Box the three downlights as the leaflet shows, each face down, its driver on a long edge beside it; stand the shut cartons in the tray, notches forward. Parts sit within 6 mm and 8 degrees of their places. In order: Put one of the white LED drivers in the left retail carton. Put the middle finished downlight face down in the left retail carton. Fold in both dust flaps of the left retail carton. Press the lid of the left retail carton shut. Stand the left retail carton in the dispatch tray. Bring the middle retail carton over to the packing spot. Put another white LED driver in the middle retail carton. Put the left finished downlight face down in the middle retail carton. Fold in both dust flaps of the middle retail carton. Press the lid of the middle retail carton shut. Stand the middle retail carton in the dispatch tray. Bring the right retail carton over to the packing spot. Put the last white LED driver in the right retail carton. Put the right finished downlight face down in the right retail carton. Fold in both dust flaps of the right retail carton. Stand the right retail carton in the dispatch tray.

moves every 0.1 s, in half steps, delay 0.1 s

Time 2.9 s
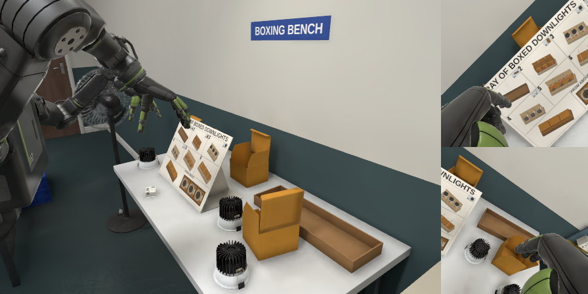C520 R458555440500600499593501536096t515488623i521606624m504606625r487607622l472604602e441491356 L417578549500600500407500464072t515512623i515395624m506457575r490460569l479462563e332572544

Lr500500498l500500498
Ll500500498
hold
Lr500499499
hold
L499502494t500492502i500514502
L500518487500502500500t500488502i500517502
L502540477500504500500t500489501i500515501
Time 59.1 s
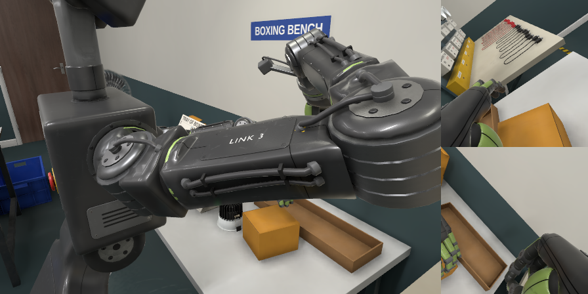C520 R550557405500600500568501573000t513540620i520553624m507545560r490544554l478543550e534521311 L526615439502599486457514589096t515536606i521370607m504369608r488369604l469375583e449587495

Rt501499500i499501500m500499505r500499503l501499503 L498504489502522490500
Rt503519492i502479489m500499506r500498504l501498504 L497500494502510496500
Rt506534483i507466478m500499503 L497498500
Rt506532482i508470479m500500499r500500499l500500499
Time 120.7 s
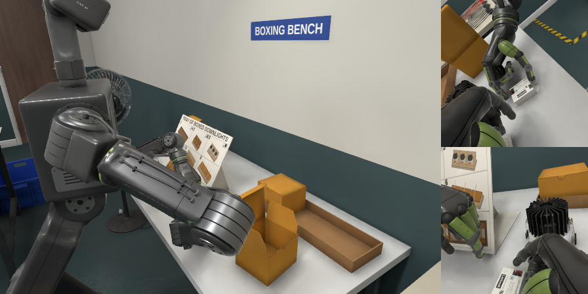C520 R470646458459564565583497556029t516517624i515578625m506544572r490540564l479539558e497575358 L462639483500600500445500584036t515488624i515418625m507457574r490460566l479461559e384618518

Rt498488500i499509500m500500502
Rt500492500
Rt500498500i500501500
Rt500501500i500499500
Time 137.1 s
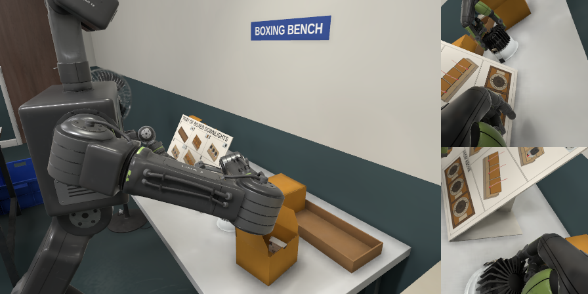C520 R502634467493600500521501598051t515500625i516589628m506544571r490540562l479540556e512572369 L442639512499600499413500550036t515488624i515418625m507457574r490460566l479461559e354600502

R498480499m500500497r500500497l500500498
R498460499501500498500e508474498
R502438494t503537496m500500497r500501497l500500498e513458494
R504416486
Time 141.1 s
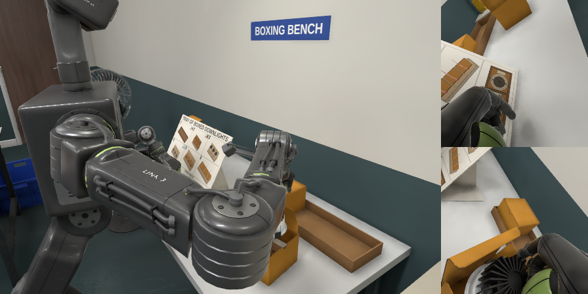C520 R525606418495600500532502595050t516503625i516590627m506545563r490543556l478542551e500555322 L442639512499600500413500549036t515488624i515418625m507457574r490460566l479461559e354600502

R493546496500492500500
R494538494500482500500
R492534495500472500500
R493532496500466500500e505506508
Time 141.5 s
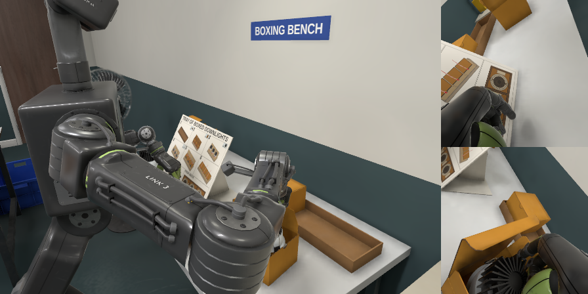C520 R524616417495600499523502597050t515503625i516591627m506545563r490543556l478542551e500559323 L442639512499600500413500549036t515488624i515418625m507457574r490460566l479461559e354600502

R495530497500464500500
R497528498501468498500
R497534498500474500500
R501536498500484500500
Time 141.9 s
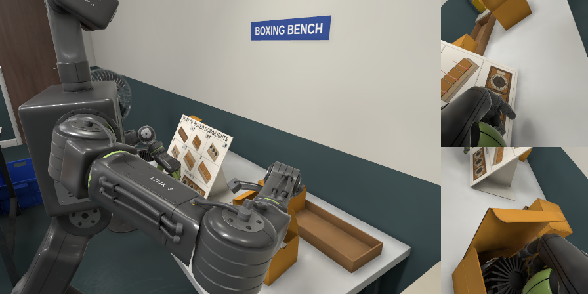C520 R523623416496600498498502600050t515503625i516591627m506545563r490543556l478542551e501562325 L442639512499600500413500549036t515488624i515418625m507457574r490460566l479461559e354600502

R500538500500490500500
R499534502
R498528499
R498516499
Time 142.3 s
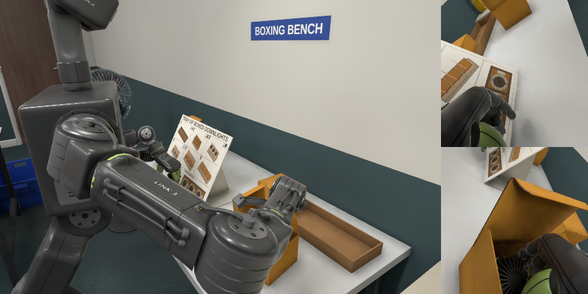C520 R523631416495600498491502600050t515503625i516591627m506545563r490543556l478542551e501565327 L442639512499600500413500549036t515488624i515418625m507457574r490460566l479461559e354600502

R498508499
R500502500
hold
hold
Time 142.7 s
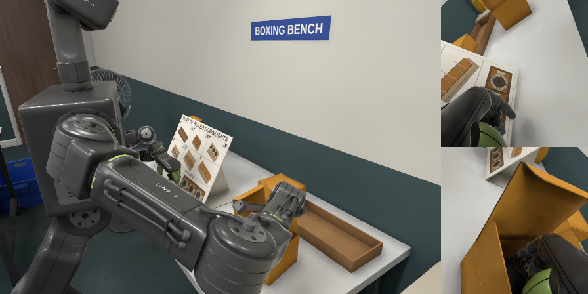C520 R523633416496600498491502600050t515503625i516591627m506545563r490543556l478542551e501566328 L442639512500600500413500549036t515488624i515418625m507457574r490460566l479461559e354600502

Rt502528499i500478501
Rt501509501i500492501
Rt500499500i500501500
R498502499t500497500i501502500
Ri500502500
hold
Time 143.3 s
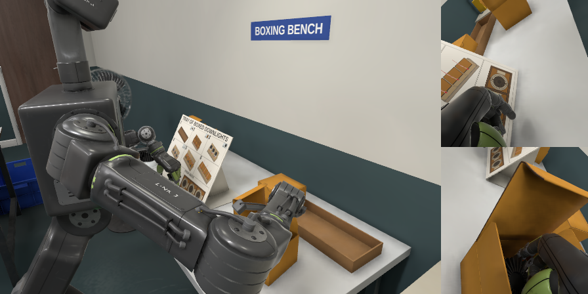C520 R523634416496600498491502600057t515499625i516596627m506545563r490543556l478542551e501566328 L442639512500600500413500549036t515488624i515418625m507457574r490460566l479461559e354600502

R499498497 L501498496
R499490497 L508500484
R498478499 L520500465500498500500
R498460499500498500500i500498500 L538500439498496499500e525530483
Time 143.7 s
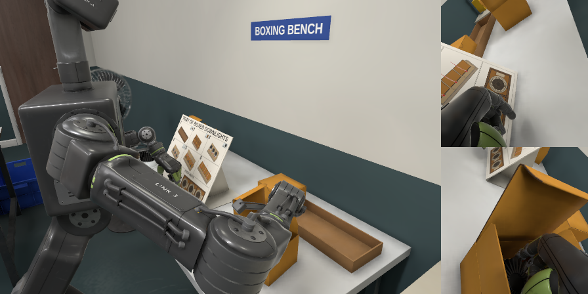C520 R523633416496600498491502600057t515498625i515595627m506545563r490543556l478542551e501566327 L444639509499600500413500549036t515488624i515418625m507457574r490460566l479461559e354600502

R500444500 L553500415497494498500e538542475
R502428501t500499500i500498500m500500501 L563496403497492498500e553552470
R507420504499502502500t500496500i500503500m500499505r500498504l500499501e507464497 L571490403496488499500e567556463
R514426507498508506500t500495500i500505499m500498507r500499504l501498505e511466505 L575480411494486498500e579556456
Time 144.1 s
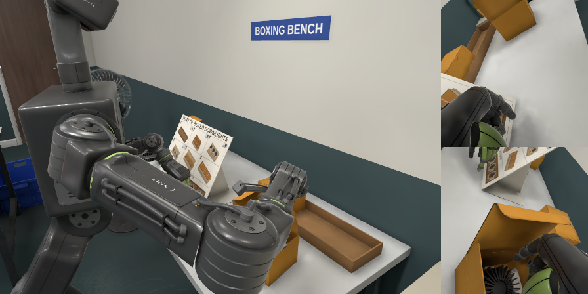C520 R524617417495600498491502600057t515497625i515593627m506544565r490542557l478542551e502560326 L458638488500600497410502543036t515488624i515418625m507457574r490460566l479461559e366612495

R523440513497518512500i500506499m500499507r500498507l500498504 L579470415492484495500e590554449
R529464514496534521500i500504499m500500506l501499506 L581458427492480495500e597548451
R532480514496546528500i500503499r500499505 L583444435490478493500e605534478
R535490513496552531500r500500502l501499504 L583430447488476492500e610520510
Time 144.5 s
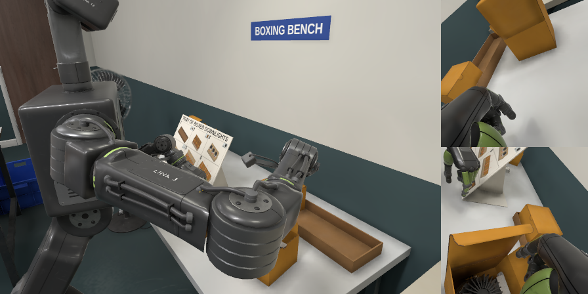C520 R530608419480598498514505599062t515494625i515598626m506543573r490540564l479540558e505556329 L476630471505599491405507529036t515488624i515418625m507457574r490460566l479461559e388622487

R533496512500554533500r500500502l500500502 L581422457488474492500e619508530
R531496511504556534500l500500501 L578414460490474493500e628496534
R531496508510554533500m500500501 L574412460491476492500e635480538
R530496505512552529500 L569414452493480493500e640466541
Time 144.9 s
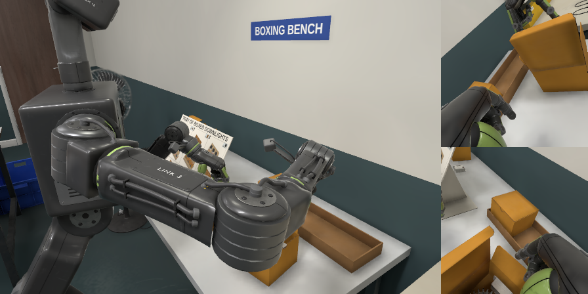C520 R536608422458590513551511585061t515494625i515596626m506543574r490540566l479539560e506556331 L494612461513598485402514510036t515488624i515418625m507457574r490460566l479461559e416621493

R527498506513548528500 L564420442493484496500e640452534
R520498506511536519500 L559430431495490497500e634442518
R514498504508522510500 L551442428498494496500e615438506
R505498503504510505500t500499500 L537460443e583448501
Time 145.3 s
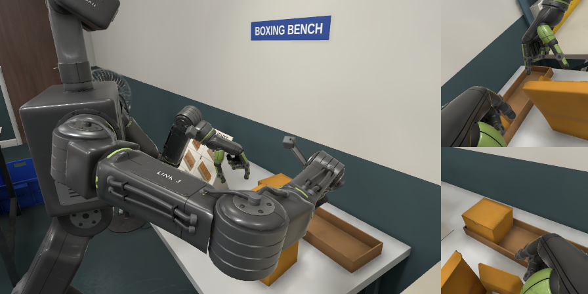C520 R541608424451581532570515570061t515494625i515596626m506543574r490540566l479539560e505558329 L507599449516597483401516502036t515488624i515418625m507457574r490460566l479461559e439613498

R499496502 L522474459e552462501
L508488481e523482501
Le506494502
hold
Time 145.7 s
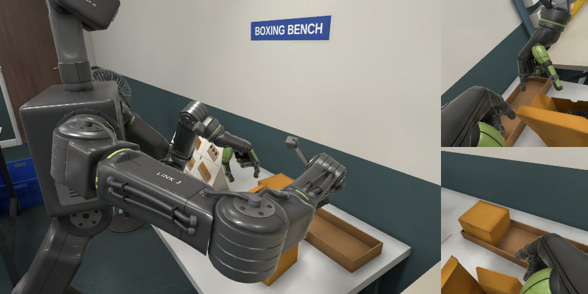C520 R541607424451580534571515569062t515493624i515596626m506543575r490540566l479539560e504558329 L511594441517597483401517501036t515488624i515418625m507457574r490460566l479461559e452604498

L497498501
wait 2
L496498502
R496498502 L495498504
hold
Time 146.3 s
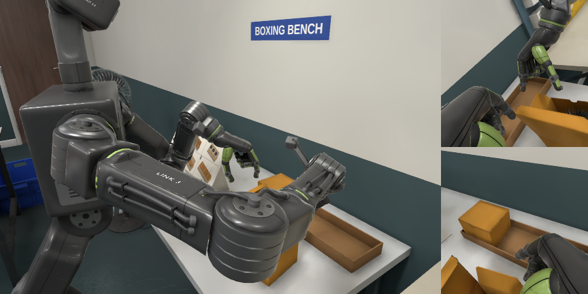C520 R542607424451580534571515569062t515493624i515596626m506543575r490540566l479539560e504558329 L511594441517597483401517501036t515488624i515418625m507457574r490460566l479461559e451604498

hold
hold
R497500501t500511500i499494499 Lt500495500i500505500e503494507
R496504499
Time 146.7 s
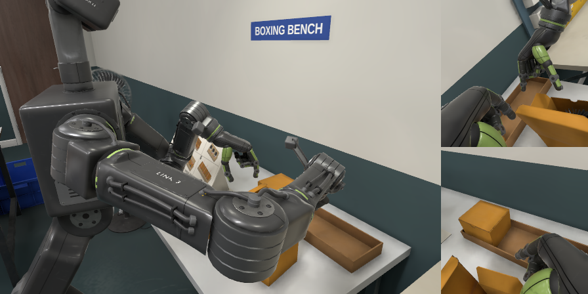C520 R541607424451580534571515569062t515493625i515597626m506543574r490540566l479539560e504558329 L511594441517597483401517501036t515488624i515418625m507457574r490460566l479461559e451604498

R496508499i500494499 L499498502t500495500i500505500
R496510499t500503500m500500499 Lt500496500i500505500e503496507
R496512499499500502500t501520499i502481499m500500497r500500498l500500498 Lt500497500i500505500
R496514499t500508500i500492500m500500499r500500499l501500500 Lt500497500i500505500
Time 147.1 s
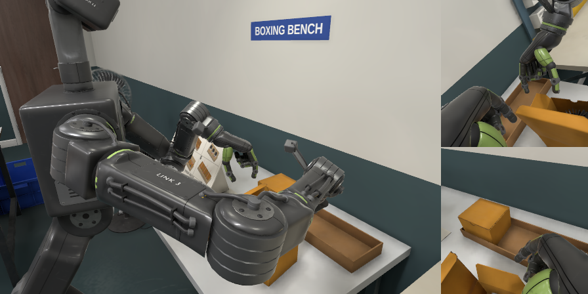C520 R541610424450580534571515569042t515508625i515585626m506543573r490540566l478539559e504559329 L511594441517597483401517501025t515482624i515426625m507457574r490460566l479461559e452603500

R494516498497500501500t501520498i501481498m500500498r500500497l501500498 Lt500496500i500505500
R494516498t500489500i499511500m500500502r500500501l500500501 Li500505500
R494514498499500502500l500500501 Lt500496500i500505500
R494514498i499515500 Lt500496500i500506500
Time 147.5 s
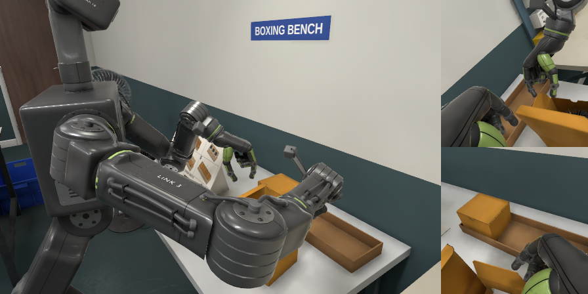C520 R540614423449580533571517568039t515510625i515584626m506543574r490540565l479539559e504561329 L511594441517597483401517501019t515478624i515432626m507457574r490460566l479461559e452603500

R493512496499500502500 Lt500496500i500506500
R488508492497500501500 Lt500496500i501506500
R479500484497500501500 Lt500496500i501506500
R470494476496500502500 Lt500496500i501506500
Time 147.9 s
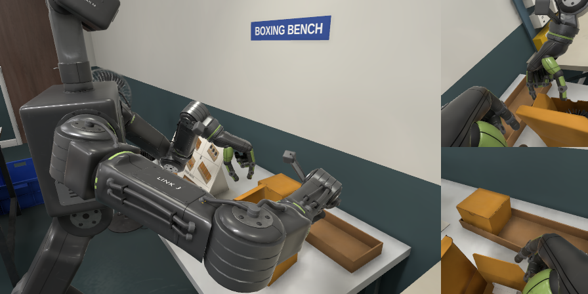C520 R538616421449580532571518568047t515505625i515590625m506543574r490540566l479539559e503561327 L511594441517597483401517501010t515473624i516439626m507457574r490460566l479461559e452603500

R468492472495500504500 Lt500496500i500506500
R470492473494500506500 Lt500496500i501506500
R474494478493500507500 Lt500496500i501506500
R478496483494500506500 Lt500495500i501505499
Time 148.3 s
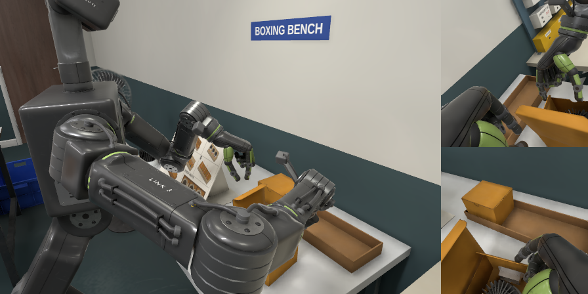C520 R532615415445579528570524567047t515504625i515590625m506543574r490540566l479539559e500559322 L511594441517597483401517501002t515468624i517446626m507457574r490460566l479461559e452603500

R479494484499500502500 Lt500495500
R479490484505498496500 Lt500495500
R481486485510498488500e476490470 Lt500495500
R481484485515500484500 Lt500495500
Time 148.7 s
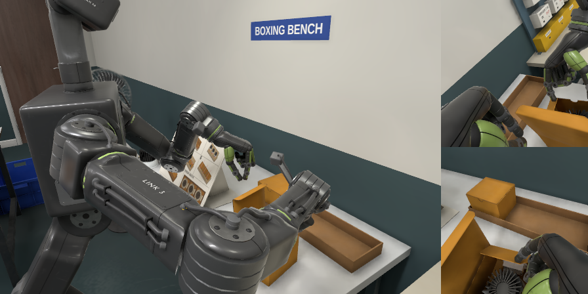C520 R528614411448580531570520568047t515504625i515590625m506543574r490540566l479539559e495558317 L511594441517597483401517501000t515463625i517449625m507457574r490460566l479461559e452603500

R479488484520500480500 Lt500495500
R479496484521500478500 Lt500496498i500503499
R484502487523500476500 Lt502482493i503517493m500500498r500500498l500499498
R490506493521500478500 Lt501488496i502512496m500500497r500500497l501499497
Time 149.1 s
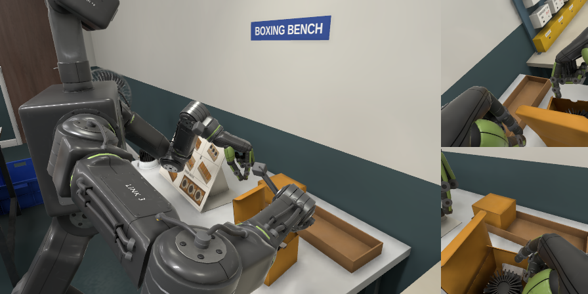C520 R525613408459581542572500570047t515504625i515590625m506543574r490540566l479539559e489557310 L511594441517597483401517501000t515460624i517448625m507457574r490460566l479461559e452603500

R501506503519500482500 Lt500496499i500504499m500500497r500500497
R510506511517502485500 L499502502t500497499i500503499m500500497r500500497l501499498e505492510
R517506518514500485500 L501508498i501503499m500500497r500500497l500500498e505490518
R517506521510500488500 L503514495m500500497l500500498e502492516
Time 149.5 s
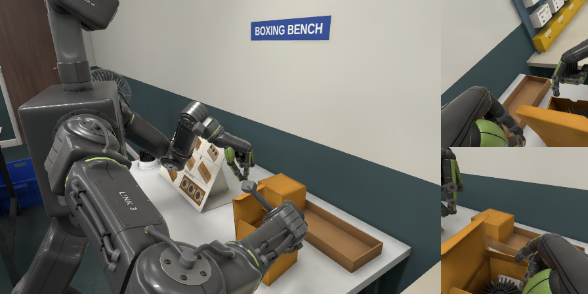C520 R527615410471579554570479568047t515504625i515590625m506543574r490540566l479539559e484562308 L511595441517597483401517501000t515460624i517449625m507457570r490460562l479460556e452602502

R517506521507500493500 L504520493r500499498l500500499e497494515
R514510519501500498500 L505526492498500499500e493500510
R507514514489500510500 L508524488
R503516509480500520500 L509522487
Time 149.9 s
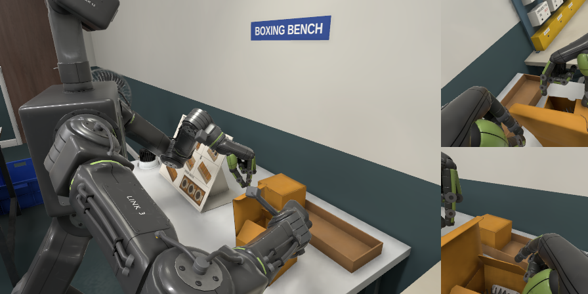C520 R530617414473579555570477568047t515504625i515590625m506543574r490540566l479539559e486565310 L513600439517597483402517501000t515460624i517449626m507457568r490459560l479460555e452601504

R501520503479500522500 L512512486
R498528499480502520500e525490521 L513502484
R496530499487500513500e518496516 L516496479t500497499
R494526498494500506500 L519496479
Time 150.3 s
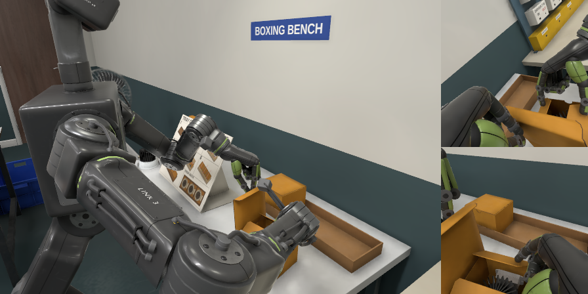C520 R530623414460581543572499569047t515504625i515590625m506543574r490540566l479539559e493562316 L517603435517597482402517501000t515460624i517449626m507457568r490459560l479460555e453602500

R494522498 L524498475
R497516501i500499500 L525498473
R499508502 L526502471
Rt497500499 L527508470
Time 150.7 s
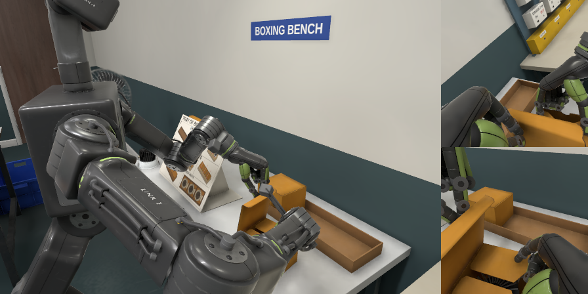C520 R530626413459581542572500569048t517504625i515589625m506543574r490540566l479539559e494563317 L522603429517597482402517501000t515460624i517449625m507457568r490459560l479460555e457600495

R494506501 L529512471
Rt496501500 L527514473i500503499
R497500498 L523514476498500499500
R501490496t495502500 L518514480
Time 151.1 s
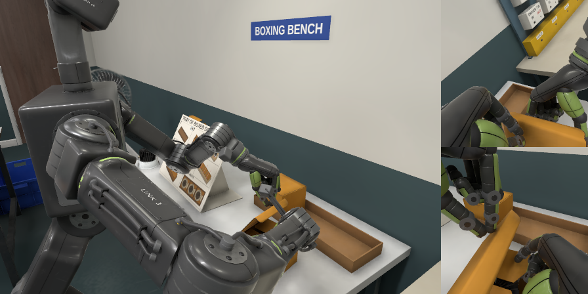C520 R530626413459581542572500569048t517504624i515590625m506543574r490540566l479539559e493563316 L529606422517597482402517501000t515460624i517449625m507457568r490459560l479460555e460600489

R510468488 L513514484
R518444480500500500500 L510514488t501497498
R522428474t501500500 L510518488
R526424471t502499500 L512524486
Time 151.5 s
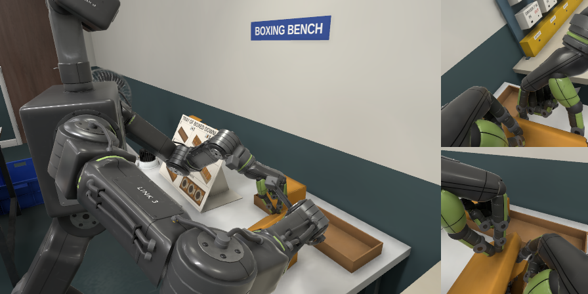C520 R533618410459581542572500569046t513505624i515589625m506543574r490540566l479539559e493561315 L532610419517597482402517501000t515461624i517449625m507457568r490459560l479460555e460600487

R523436476 L512530486e501498491
R514456483 L513536484t500496499i501502499e506492499
R504478493 L512536489e509490504
R500492500 L510538492e504496501
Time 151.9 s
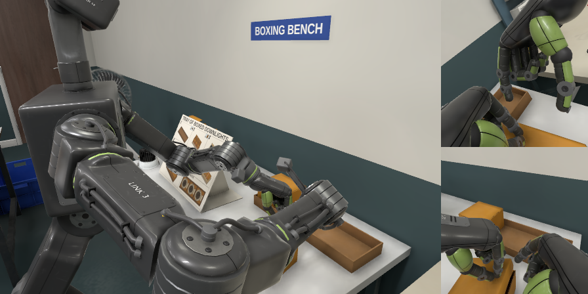C520 R538607405459581542572500569047t514504624i515589625m506543574r490540566l479539559e491556312 L535618415517597482402517501000t515461624i517449625m507457568r490459560l479460555e461599486

L506534494
L501528496
R496498502 L499518497
L500508500
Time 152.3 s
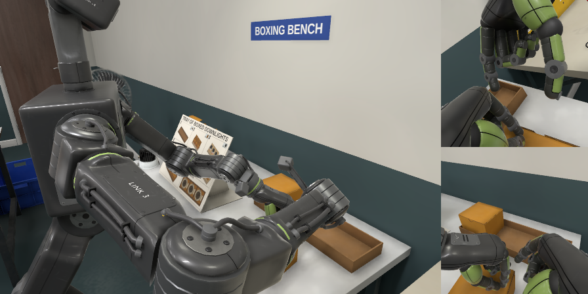C520 R538607405459581542572500569047t514504624i515589625m506543574r490540566l479539559e491556312 L536625414517597482402517501000t515460623i517449625m507457568r490459560l479460555e460600485

Lt501490496i501510496
Lt504474488i505526487
Lt506461476i508538473m500499498r500499499l500499499
Lt505468481i508532479m500500497r500499497l500499498
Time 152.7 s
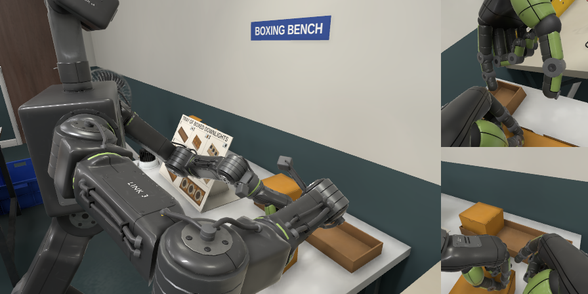C520 R538607405459581542572500569047t514504624i515589625m506543574r490540566l479539559e491556312 L536625414517597482402518501000t513458623i517451625m507456568r490459560l479460554e460600485

Ri500501500 Lt505476487i506524486m500500497
Rt500495501i501507499m500501505r500500501 Lt505486493i504515492m500500497r499499497l500499498
Rt501482498i502521494m499510521r499502515l500499505 Lt504495497i503507497m500500497r499499497l500499498
Rt501469490i504528489m497545539r497525542l499506529 Lt503504501i502499501m500500497l500499498
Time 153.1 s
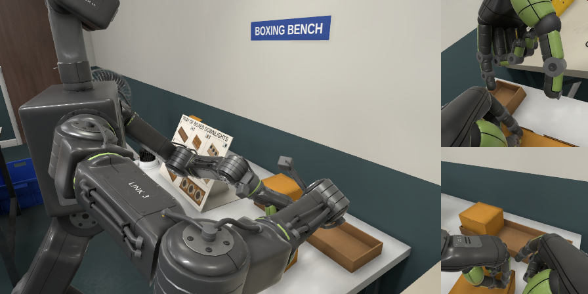C520 R538607405459581542572500569059t515498624i516598624m505545582r490540570l479539561e491556312 L537625414517597482402518501000t512457621i517449625m507456564r490457557l478458552e460600485

Rt500468484i505532484m498577530r495565545l495540545 Lt502504500i502499501m500499499
Rt498478485i504519489m499575509r498587520l488577525 Lm500499502r500500502l501501501
Rt500489490i502511492l490575497 Lm500500504r500501503l501501503
Ri501504497r502530489 Lm500501504r500501503l501501503
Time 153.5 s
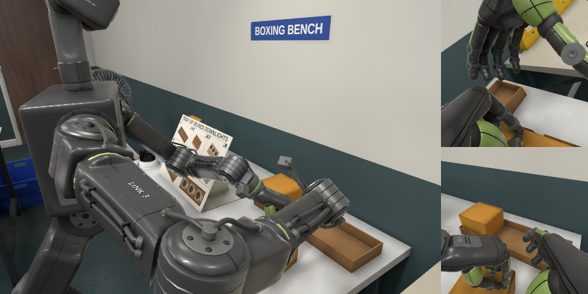C520 R538607405459581542572500569096t514465608i520627609m504626610r486623610l468608599e491556312 L537625414517597482402517501000t514460621i519448626m507456564r490458557l478459552e460600485

Rr501508495l502514488 Lt501500501i500502499r500501502
Rl502507492 Lt501493499i500509496m500500502r500501502l500501502
L497490501t503482494i503520491r500500501l500501501e508492503
L496478502t504474489i504527485m500499499r500499499l500500499e518482509
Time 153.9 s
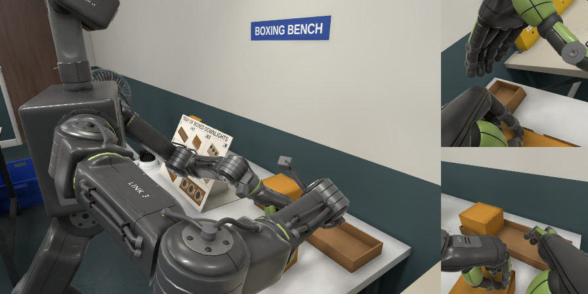C520 R538607405459581542572500569096t516464607i521630607m504630608r487630605l469625584e491556312 L536625414517597482402517501000t513458621i517450625m507456567r490459560l478460555e461600485

L493458510t506470486i507530482m500500497r500499497l501499498e523472520
L487444523502500501500t503505503i500498501m500501507r500502506l501501505e519472526
L475438546t505504503e508478539
R496498502 L463438567502500504500t505502503
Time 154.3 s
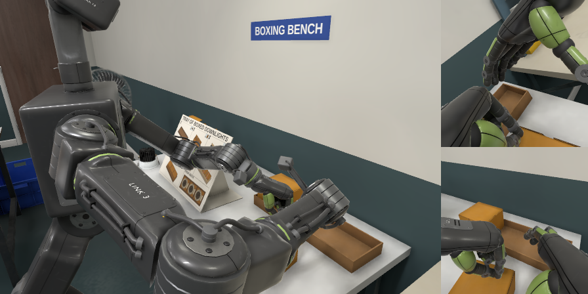C520 R538607405459581542572500569096t516464607i521630607m504630608r487630605l469625583e491557312 L534614419517597483401517501000t512459623i517448626m507457572r490460564l479461558e464595492

R492500505498492496500 L456442586504498505500t503498499i501505498m500499499r500499500l500499500
R490502508497484493500 L452446593506498506500t503490496i502512495m500500497r500499498l500500498
R484506513493470488500 L449452596506498506500t502496498i501506498m500500497r500500497l501500497
R477508516490454482500e526504529 L449454596506498506500t502497499i501504499m500500497r500500497l501500498e474476573
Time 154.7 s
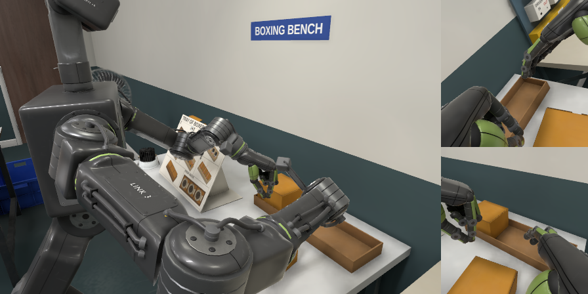C520 R537607406458583537566499575096t516464606i521630607m504630608r487630605l469625583e492557313 L525604436514598486401514501000t513459623i517450625m507457571r490459564l479460557e461593503

R476508518491444477500e530504534 L447456599507498507500m500500497r500500497l500499498
R476508518495440475500e529508536 L447458599507500507500i500504499r500499498
R477508516498438475500 L447460599506498506500t501497499m500500499
R477506514499438473500 L449460600506498506500
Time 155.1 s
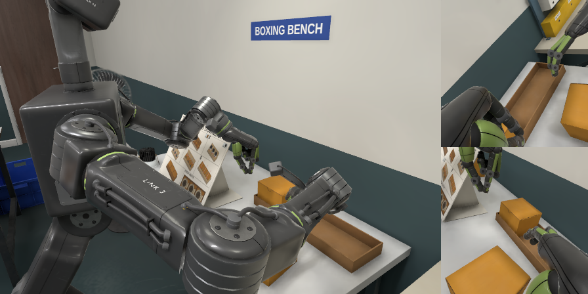C520 R532610409464592513522495597096t515464606i521630607m504630608r487630605l469625583e499559322 L513594460510599491400510499000t514460624i517449626m507457568r490459561l478460555e451586523

R475508512503438473500 L449462600505498508500
R477508514508438474500 L450462601505498508500i501503499
R477508514511438476500 L450464601506498506500t502497499
R475510512513436477500e516508530 L451464604506498506500
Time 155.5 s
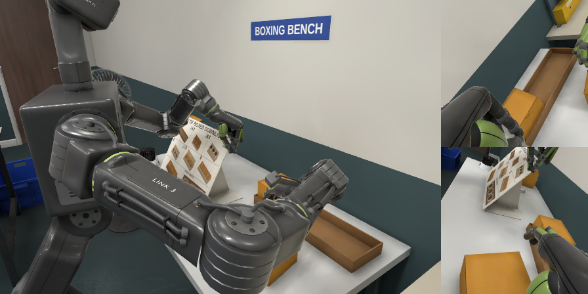C520 R528613411479598504473490596096t515464606i521630607m504630608r487630605l469625583e503562328 L503586482505600495400505498000t513461624i518450625m507457568r490459560l478460555e437580537

R473510511514438478500 L455464602504498505500
R476510511516444482500 L458462601504498505500
R480510509512458489500 L462462599504498505500
R484506506509472494500 L467464591504498505500i500501500
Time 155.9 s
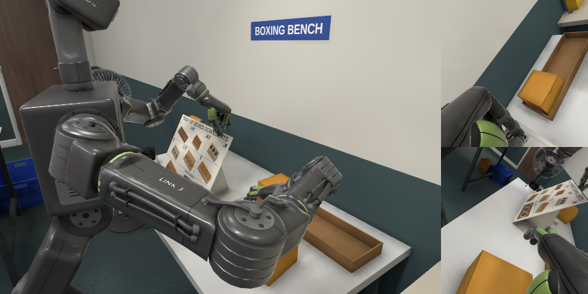C520 R524615414489599508436486576096t515464606i521630607m504630608r487630605l469625583e505565333 L494579505502600498400502497000t514461624i518451625m507457568r490459560l478460555e419571548

R492502502505486496500 L475474567
L484482542502500501500t501496499
L492490519
L497494505
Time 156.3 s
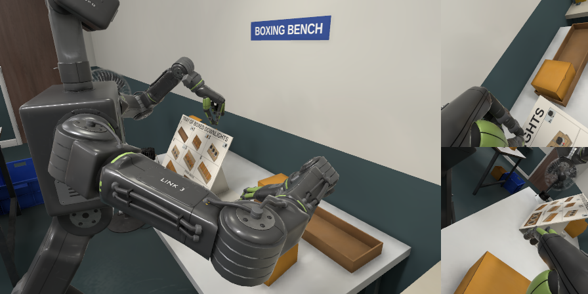C520 R523616414490599510431486571096t515464606i521630607m504630608r487630605l469625583e505565334 L490575516500600499400500496000t514461624i518449625m507457568r490459560l478460555e410566550

R498498499 L498498499t501497499
hold
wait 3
R498498496 L499498497
hold
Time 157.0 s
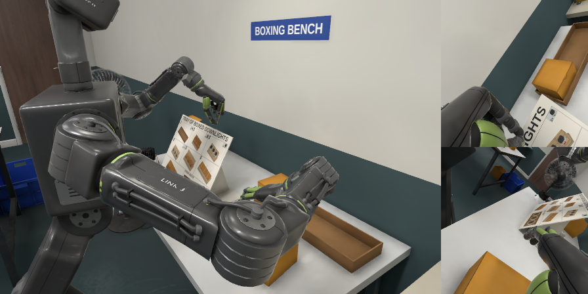C520 R523616414490599510431486571096t515464606i521630607m504630608r487630605l469625583e505565334 L490575516500600499400500496000t514460624i518449625m507457568r490459560l478460555e410566550

hold
hold
R498506499
R499516497
R499532497
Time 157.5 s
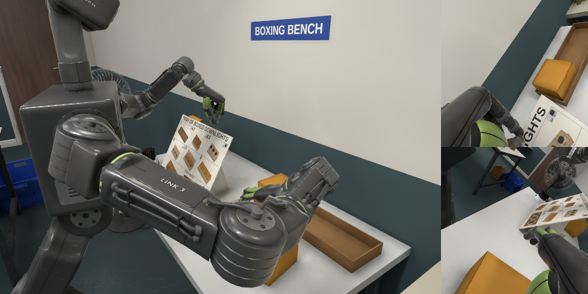C520 R523617414490599510431486571096t515464606i521630607m504630608r487630605l469625583e505566334 L490575516500600499400500496000t514460624i518449625m507457568r490459560l478460555e411566550

R501544498
R501550498e499516509
R498548499
R498540499
